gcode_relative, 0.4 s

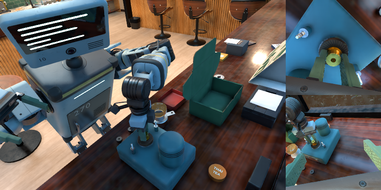R 344 -283 322, 77 49 -42, 51 -86 -7, 110. L 494 -15 119, 1 0 -100, -46 89 -1, 26. Base. Camera 846 -325 650, -58 55 -60, 74 66 -12

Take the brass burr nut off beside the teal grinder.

T2 G91 G1 X-0.1 Y-0.3 Z0.2 A-0.3 B0.4 C47.6 S19.6
